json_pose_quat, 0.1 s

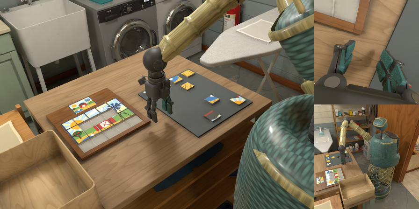R 630 -32 66, 0 0 -100, -4 -100 0, 62. Base. Camera -112 534 794, 64 -48 -59, -65 -76 -8
{"arm": {"position": [0.630, -0.032, 0.066], "rotation": [0.002, -1.000, 0.021, -0.002], "gripper": 0.062}, "base": [0.000, 0.000, 0.000]}

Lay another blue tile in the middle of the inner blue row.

{"arm": {"position": [0.598, -0.077, 0.065], "rotation": [-0.001, -1.000, 0.021, 0.001]}}
